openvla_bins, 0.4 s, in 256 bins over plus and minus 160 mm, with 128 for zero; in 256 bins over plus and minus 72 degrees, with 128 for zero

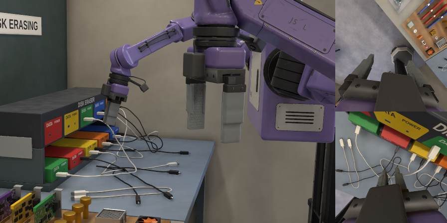R -190 30 1458, -24 97 6, -42 -16 89, 23. L 68 25 688, -2 99 16, -42 -15 89, 94. Base. Camera 1292, 2 -99 -16

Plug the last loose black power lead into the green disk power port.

174 159 76 128 76 121 62 128 128 128 128 128 128 255 128 128 128
